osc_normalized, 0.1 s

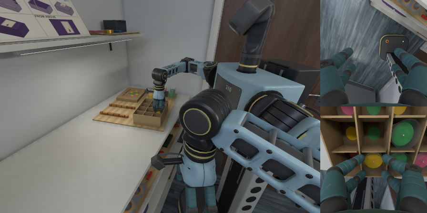R 361 -283 91, 1 0 -100, -32 -95 0, 31, tips 19 -24 131, 19 23 131, -19 23 131, -19 -24 131. L 331 330 209, 0 0 -100, 0 -100 0, 76, tips 19 46 131, 19 -46 131, -19 -46 131, -19 46 131. Base. Camera 423 534 555, -7 -87 -48, -100 8 1

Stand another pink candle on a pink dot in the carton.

[0.000, 0.002, 0.039, 0.000, 0.000, 0.000, 0.44, 0.000, 0.000, 0.000, 0.000, 0.000, 0.000, 0.000, 0.000, 0.000, 0.000, 0.000, 0.000, 0.000, 0.000, 0.000, 0.000, 0.000, 0.000, -0.36, 0.000, 0.000, 0.000, 0.000, 0.000, 0.000, 0.000, 0.000, 0.000, 0.000, 0.000, 0.000, 0.000, 0.000, 0.000]
